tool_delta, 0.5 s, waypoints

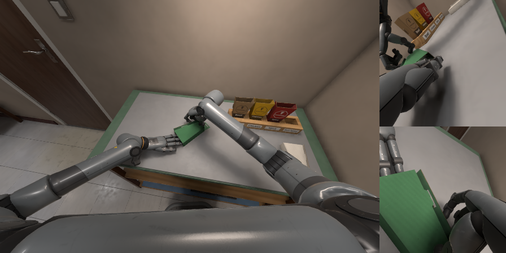R 34 590 452, 13 99 -8, -83 15 54, 28, tips 17 16 108, 27 77 109, 6 44 75, -13 40 66. L -136 653 308, 17 98 9, -90 20 -39, 28, tips 58 -103 74, 33 -143 96, 6 -153 101, -22 -144 97. Base. Camera 631, 0 81 59, 100 0 0

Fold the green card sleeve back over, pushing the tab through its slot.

R505500502500496477501t500499500i500501500m500500500r500500500 L500505507495501500485t500500500i500500500m500515514r500500500 B500500500
